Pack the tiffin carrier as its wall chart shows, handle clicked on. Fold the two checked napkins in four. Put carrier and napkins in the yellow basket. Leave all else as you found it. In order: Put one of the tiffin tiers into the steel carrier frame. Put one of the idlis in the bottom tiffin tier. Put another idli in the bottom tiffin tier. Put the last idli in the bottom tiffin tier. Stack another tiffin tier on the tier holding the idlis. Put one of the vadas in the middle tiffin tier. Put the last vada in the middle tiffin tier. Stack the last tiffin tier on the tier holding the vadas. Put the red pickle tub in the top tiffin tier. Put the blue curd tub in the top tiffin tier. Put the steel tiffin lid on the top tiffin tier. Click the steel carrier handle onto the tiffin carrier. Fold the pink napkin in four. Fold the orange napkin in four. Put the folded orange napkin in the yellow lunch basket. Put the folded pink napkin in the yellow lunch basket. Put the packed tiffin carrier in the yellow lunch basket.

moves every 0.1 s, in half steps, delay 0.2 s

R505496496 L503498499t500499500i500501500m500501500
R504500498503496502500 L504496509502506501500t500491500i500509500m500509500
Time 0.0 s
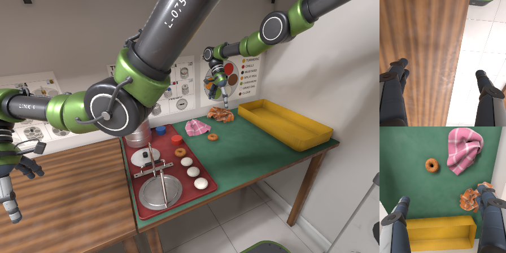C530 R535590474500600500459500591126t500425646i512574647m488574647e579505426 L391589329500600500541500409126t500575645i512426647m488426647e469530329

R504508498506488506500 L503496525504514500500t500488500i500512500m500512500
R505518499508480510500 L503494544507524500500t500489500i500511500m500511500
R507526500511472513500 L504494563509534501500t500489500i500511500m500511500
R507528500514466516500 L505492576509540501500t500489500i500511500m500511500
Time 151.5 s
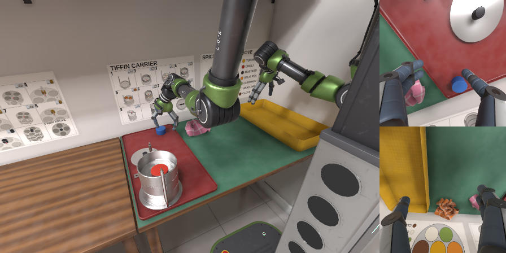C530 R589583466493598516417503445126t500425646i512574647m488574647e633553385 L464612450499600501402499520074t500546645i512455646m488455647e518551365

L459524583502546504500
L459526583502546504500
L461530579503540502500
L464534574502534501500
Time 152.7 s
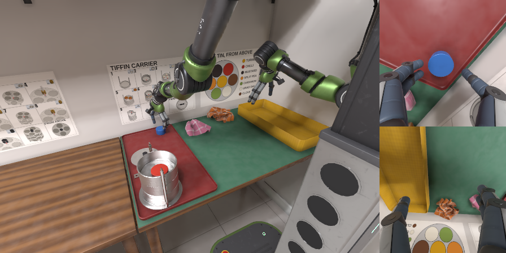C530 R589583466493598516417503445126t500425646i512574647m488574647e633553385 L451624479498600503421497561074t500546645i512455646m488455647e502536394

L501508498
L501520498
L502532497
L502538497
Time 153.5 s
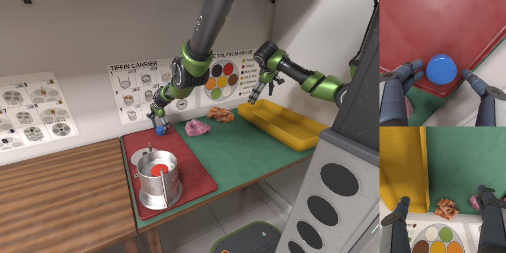C530 R589583466493598516417503445126t500425646i512574647m488574647e633553385 L451632478498600503421497561074t500546645i512455646m488455647e500533399

hold
L500496496500500500500
hold
hold
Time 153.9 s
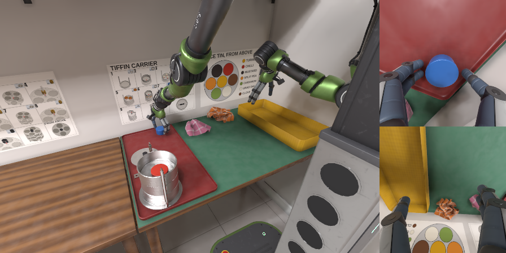C530 R589583466493598516417503445126t500425646i512574647m488574647e633553385 L451633478499600503422497562074t500546645i512455646m488455647e499531401

L501498498
hold
hold
hold
Lt500494500i500505500m500505500
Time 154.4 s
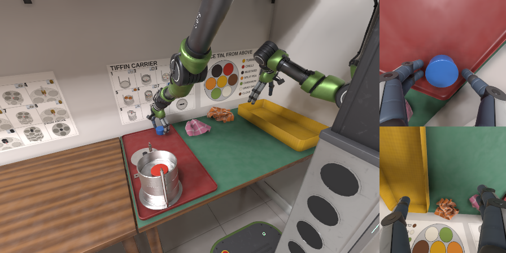C530 R589583466493598516417503445126t500425646i512574647m488574647e633553385 L451633478499600503421497562074t500546645i512455646m488455647e498531401

hold
Li500505500
Lt500495500i500505500m500505500
Lt500495500i500505500m500505500
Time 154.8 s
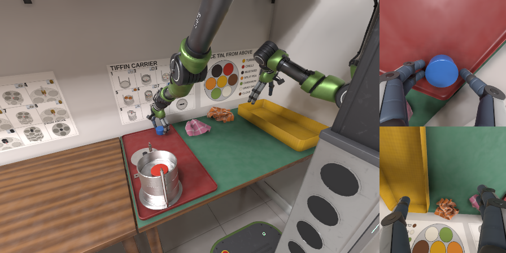C530 R589583466493598516417503445126t500425646i512574647m488574647e633553385 L451633478499600503421497562066t500541645i512459646m488459647e498530401

Lt500495500i500505500m500505500
Lt500495500i500505500m500505500
Lt500495500i500505500m500505500
Lt500500501i500505500m500501500
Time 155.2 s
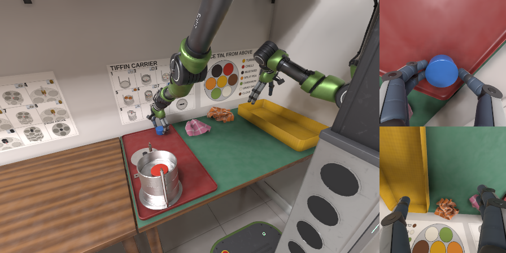C530 R589583466493598516417503445126t500425646i512574647m488574647e633553385 L451633478499600503421497562055t500536645i512464646m488464647e498530401

Lt500498500i500501500m500502500
Lt500494499i500503500m500504499
Lt500492498m500505499
Lt500492498i500505499m500506499
Lt500493499i500506499
hold
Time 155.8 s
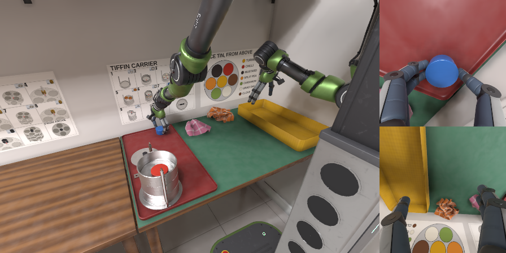C530 R589583466493598516417503445126t500425646i512574647m488574647e633553385 L451633478499600503421497562052t500534645i512465647m488465647e498530401

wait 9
L502496497
hold
hold
hold
L503474495
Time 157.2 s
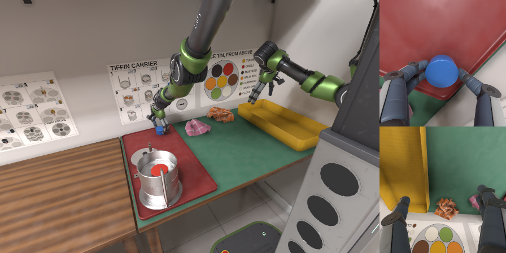C530 R589583466493598516417503445126t500425646i512574647m488574647e633553385 L451633478499600503421497562052t500534645i512466647m488465647e499531401

L506450487500498500500
L514430469500490500500
L525424447500482500500
L535428428500470500500
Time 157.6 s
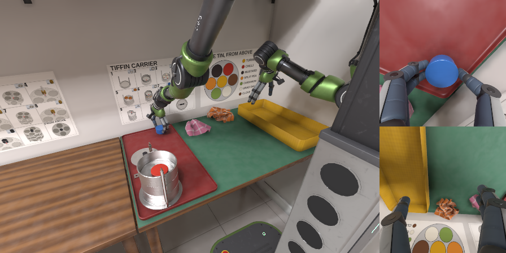C530 R589583467493598516417503445126t500425646i512574647m488574647e633553385 L451630478499600503421497562052t500534645i512466647m488465647e501534397

L539436416498462499500
L541444410499456497500
L542448408498454499500
L542450408498452499500
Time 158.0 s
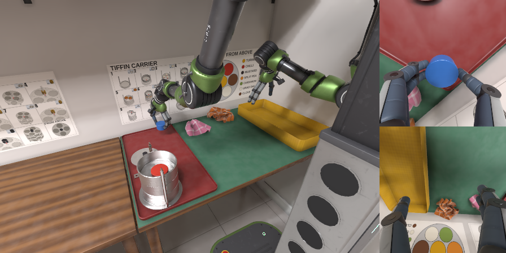C530 R589583466493598516417503445126t500425646i512574647m488574647e633553385 L456619468498600503413497550052t500534645i512466647m488465647e509545381

L542450408497452498500
L540450407497452498500
L542450408498452499500
L543450407498452499500
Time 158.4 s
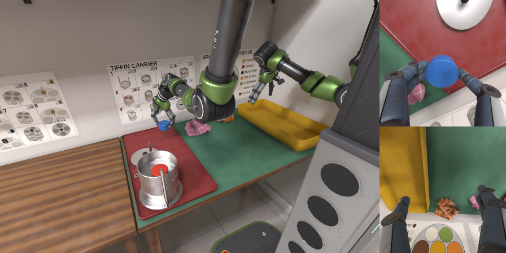C530 R589583466493598516417503445126t500425646i512574647m488574647e633553385 L462611453499600502403498526052t500534645i512466647m488465647e516550369

L541450406498454499500
L538454406498454496500
L534460406498454499500
L530470406498452499500
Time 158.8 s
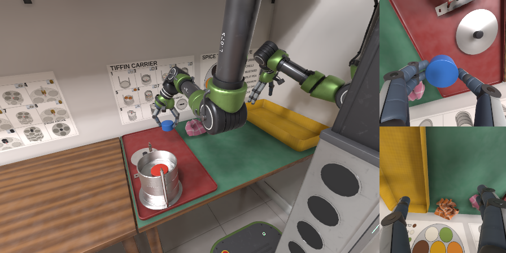C530 R589583466493598516417503445126t500425646i512574647m488574647e633553385 L469603438499600501400499499052t500534645i512466647m488465647e521552358

L524476402498452499500
L523480401498452499500
L521482400498454499500
L522482399498454499500
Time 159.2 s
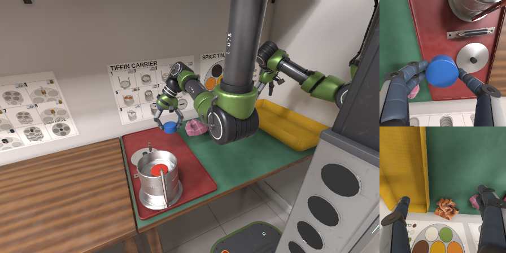C530 R589583466493598516417503445126t500425646i512574647m488574647e632553385 L475597422500600501404500473052t500534645i512466647m488465647e526553348

L521482400498454499500
L520484402500452500500
L513486402499458502500
L487492406497480501500
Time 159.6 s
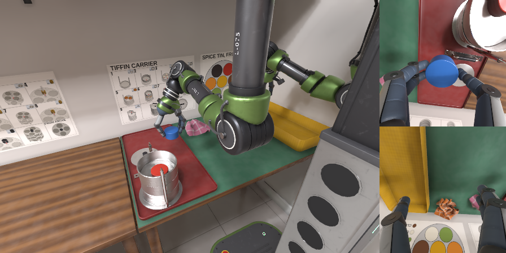C530 R589583466493598516417503445126t500425646i512574647m488574647e632553385 L478594405501600501414501448052t500534645i512466647m488465647e530553338

L459498409498504499500
L436502414498524499500
L425506419500534500500
L432504435499532502500
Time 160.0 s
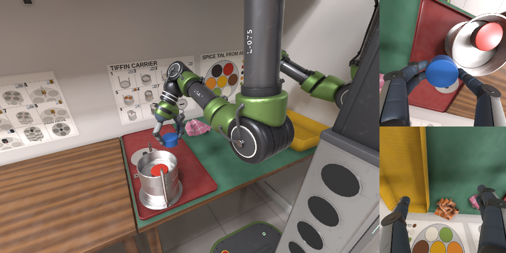C530 R589583466493598516417503445126t500425646i512574647m488574647e632553385 L477593390500600500423501436052t500534645i512466647m488465647e537551330

L448504452501526503500
L468502471
hold
L494498494499504502500
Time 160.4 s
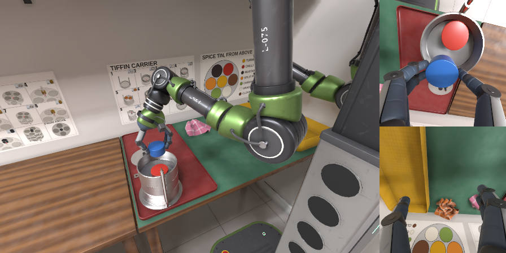C530 R589583466493598516417503445126t500425646i512574647m488574647e632553385 L466594379501600501413501450052t500534645i512466647m488465647e544550330

L499498497499502502500
hold
hold
hold
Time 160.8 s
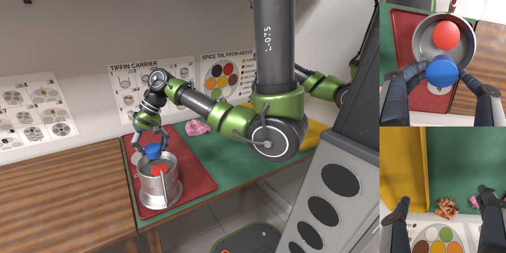C530 R589583466493598516417503445126t500425646i512574647m488574647e632553385 L464594377500600500412501453052t500534645i512466647m488465647e545550331

hold
L500502500
hold
hold
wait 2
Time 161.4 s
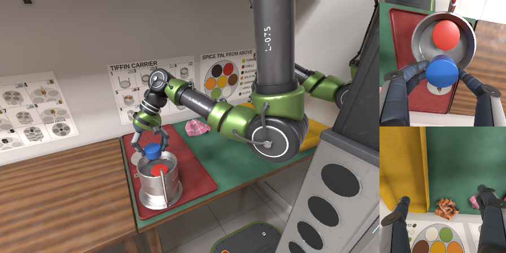C530 R589583466493598516417503445126t500425646i512574647m488574647e632553385 L464594377500600500412500453052t500534645i512466647m488465647e545550331

L503504499500504500500
L503510499500508500500
L503520499500512500500
L503524499500514500500
L502528497500512500500
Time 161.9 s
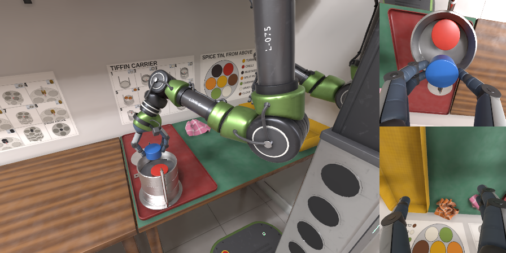C530 R589583466493598516417503445126t500425646i512574647m488574647e632553385 L464595377500600500410500456052t500534645i512466647m488465647e545550331

L502530497500510500500
L502530497
L502528497
L502522497
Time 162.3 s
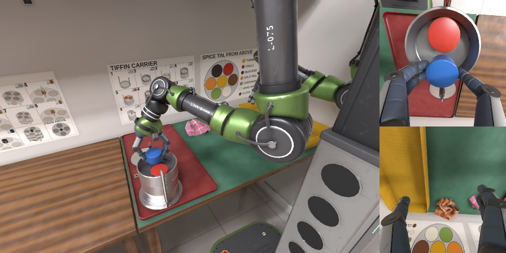C530 R589583466493598516417503445126t500425646i512574647m488574647e632553385 L464600377500600500408500462052t500534645i512466647m488465647e547549330

L502516497
hold
hold
L501500498
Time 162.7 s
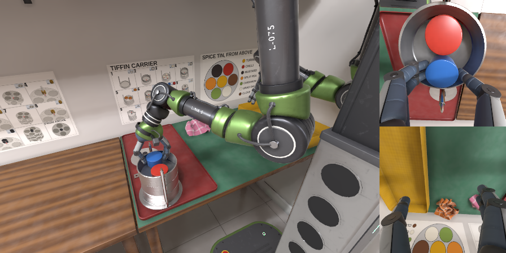C530 R589583466493598516417503445126t500425646i512574647m488574647e632553385 L464604377500600500407500462052t500534645i512466647m488465647e547549329

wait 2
Lt500497500i500503500m500503500
Lt500501500i500501500m500501500
Lt500501500i500498500m500498500
Lt500503500i500497500m500497500
Lt500503500i500496500m500496500
hold
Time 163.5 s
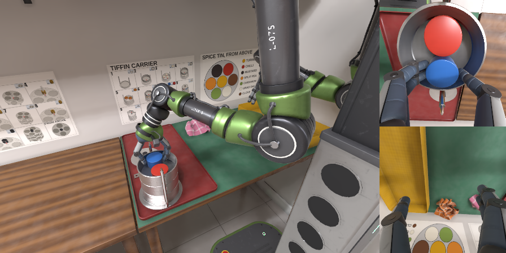C530 R589583466493598516417503445126t500425646i512574647m488574647e632553385 L464604377500600500407500462054t500536645i512465647m488464647e548549329

hold
hold
Lt500501500m500501500
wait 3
L501486498
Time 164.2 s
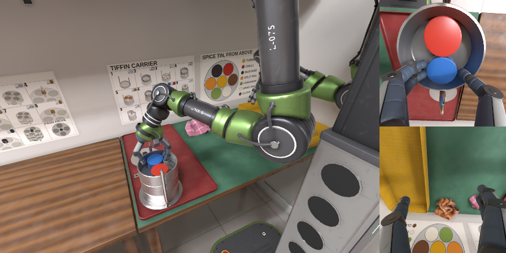C530 R589583466493598516417503445126t500425646i512574647m488574647e632553385 L464604377500600500407500462060t500539645i512462647m488462647e548549329

L504470498500496500500
L507450500500490500500
L509440501500486500500
L508444502500484500500
L508456502500488500500
